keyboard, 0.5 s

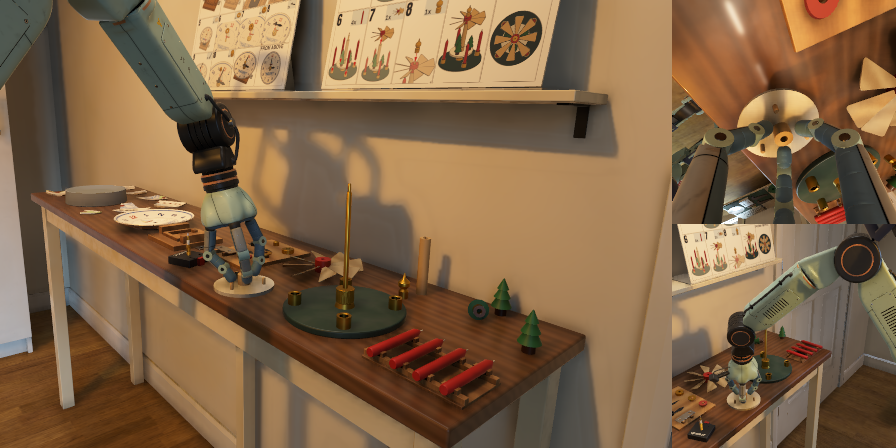R -151 278 828, 24 97 -3, 96 -24 -15, 29, tips 0 -23 147, 20 11 147, -19 11 147. Base. Camera 305, 1 22 98, 100 -4 0

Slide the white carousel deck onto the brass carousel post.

> x25 thumb 0 7 0 index -8 -4 0 middle 7 -4 0
